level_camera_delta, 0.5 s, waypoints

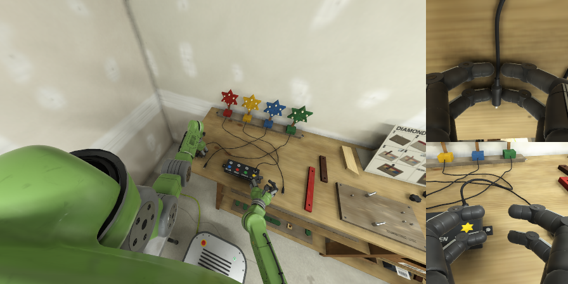R 275 718 311, 45 30 84, 88 0 -48, 26, tips 18 -21 131, 18 21 130, -18 21 130, -18 -21 131. L -94 806 542, 0 100 0, 89 0 -46, 7, tips 18 11 131, 18 -11 131, -18 -13 131, -18 13 131. Base. Camera 804, 0 78 62, 100 0 0

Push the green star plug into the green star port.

R542502459461507519501t500499500i500500500m500500500r500499500 L500502500500500500493t500494500i500509500m500499499r500500500 B500500500
